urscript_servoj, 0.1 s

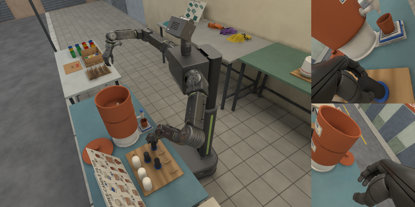R joints 120 72 -106 90 116 -70 -29, 520 -359 1185, 0 0 -100, 71 71 0, 22, tips 13 22 105, 20 57 105, 5 56 105, -8 34 56, -18 33 50. L joints 59 60 -111 119 9 -34 64, 372 170 799, 0 0 -100, -79 62 0, 32, tips 13 -17 105, 20 -61 106, 5 -61 105, -8 -34 56, -18 -33 50. Torso joints 783. Base. Camera 456 964 1858, -13 -74 -66, -96 27 -11
servoj([2.0961, 1.2574, -1.8565, 1.5674, 2.0299, -1.2162, -0.5041]) # right
rq_move(185) # right
set_thumb([0.013, 0.022, 0.105]) # right
set_index([0.020, 0.057, 0.105]) # right
set_middle([0.005, 0.056, 0.105]) # right
set_ring([-0.008, 0.034, 0.056]) # right
set_little([-0.018, 0.033, 0.050]) # right
servoj([1.0252, 1.0552, -1.9404, 2.0750, 0.1506, -0.5925, 1.1120]) # left
rq_move(155) # left
set_thumb([0.013, -0.017, 0.105]) # left
set_index([0.020, -0.061, 0.106]) # left
set_middle([0.005, -0.061, 0.105]) # left
set_ring([-0.008, -0.034, 0.056]) # left
set_little([-0.018, -0.033, 0.050]) # left
set_torso([0.783])
set_base([0.000, 0.000, 0.0000])

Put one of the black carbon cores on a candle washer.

rq_move(184) # right
set_thumb([0.013, 0.021, 0.104]) # right
set_ring([-0.008, 0.034, 0.055]) # right
set_little([-0.018, 0.033, 0.049]) # right
rq_move(203) # left
set_thumb([0.014, -0.028, 0.102]) # left
set_index([0.020, -0.058, 0.105]) # left
set_middle([0.005, -0.058, 0.104]) # left
set_ring([-0.008, -0.034, 0.053]) # left
set_little([-0.018, -0.033, 0.048]) # left
set_base([0.000, 0.000, 0.0001])
